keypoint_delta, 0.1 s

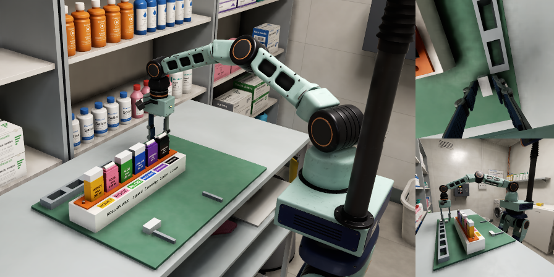R -127 803 1580, 1 100 0, -86 1 52, 41. Base. Camera 847, 3 44 90, 100 -6 0

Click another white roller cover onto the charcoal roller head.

R500507500500500500500500500
